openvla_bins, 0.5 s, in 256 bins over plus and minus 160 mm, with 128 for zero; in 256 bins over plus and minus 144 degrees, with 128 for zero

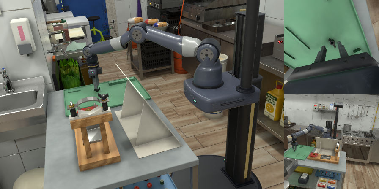R -281 -57 1670, 9 90 44, 3 -44 90, 40. Base. Camera 1556, -8 -90 -43

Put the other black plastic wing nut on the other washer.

128 129 131 128 128 128 92 128 128 128
